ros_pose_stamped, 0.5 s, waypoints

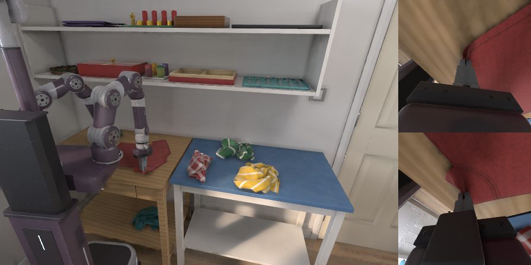R 256 -268 830, -18 0 -98, 81 -57 -15, 3. L 334 -10 829, -13 0 -99, 67 -74 -9, 2. Base. Camera -748 -674 1537, 90 8 -42, 10 -100 1
right_pose: {position: {x: 0.2561, y: -0.2682, z: 0.8298}, orientation: {x: -0.883, y: -0.461, z: 0.080, w: 0.041}}
right_gripper: {position: 0.0034}
left_pose: {position: {x: 0.3338, y: -0.0102, z: 0.8292}, orientation: {x: -0.931, y: -0.360, z: 0.060, w: 0.024}}
left_gripper: {position: 0.0023}
base: {forward: 0.0000, left: 0.0000, turn_left: 0.000}

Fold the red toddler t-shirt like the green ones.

right_pose: {position: {x: 0.2100, y: -0.2622, z: 0.8296}, orientation: {x: -0.874, y: -0.457, z: 0.147, w: 0.077}}
right_gripper: {position: 0.0004}
left_pose: {position: {x: 0.2871, y: -0.0048, z: 0.8299}, orientation: {x: -0.926, y: -0.359, z: 0.107, w: 0.045}}
left_gripper: {position: 0.0000}
base: {forward: -0.0005, left: 0.0000, turn_left: 0.000}
